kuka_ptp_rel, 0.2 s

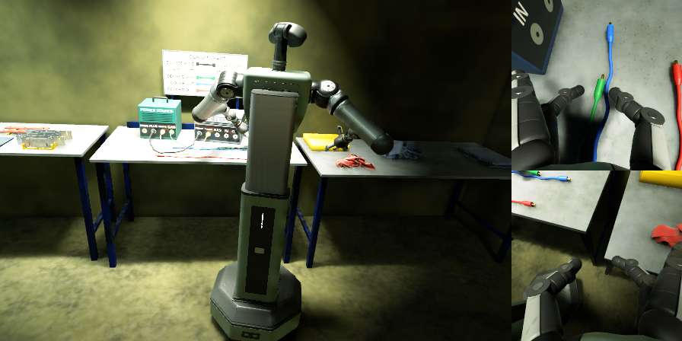R joints -51 45 38 132 -51 -8 139, 376 -344 1002, 60 41 -69, 57 -82 1, 43, tips 0 -31 144, 23 101 131, 0 30 146, -23 100 131. L joints 37 37 -37 75 -65 -6 117, 616 165 926, 25 -63 -74, -94 -34 -3, 35, tips 0 27 145, 23 -96 135, 0 -26 147, -23 -103 129. Torso joints 866. Base. Camera -1543 -72 1669, 91 8 -41, 12 -99 7

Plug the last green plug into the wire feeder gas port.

R: GRIP(43.1)
L: PTP_REL {A1 -2.55, A2 -1.70, A3 0.75, A4 2.90, A5 3.96, A6 -6.22, A7 6.50}
L: GRIP(35.0)
